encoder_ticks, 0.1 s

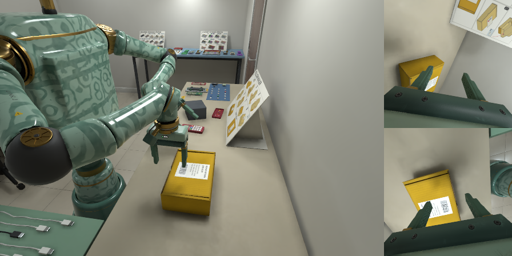R joints 72 36 -81 107 109 -112 17, 423 -141 1004, 0 0 -100, -100 3 0, 80. L joints 70 41 -107 129 22 -88 45, 442 98 1009, 80 -23 -55, 58 10 81, 70. Torso joints 426. Base. Camera 577 -614 1416, -15 85 -51, 99 17 -1
2872,2457,1127,3267,3287,778,2247,80,2848,2517,835,3518,2303,1051,2555,70,426,0,0,2048

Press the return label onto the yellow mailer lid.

2898,2534,1131,3337,3335,763,2251,80,2847,2516,835,3517,2303,1051,2556,70,426,0,0,2048
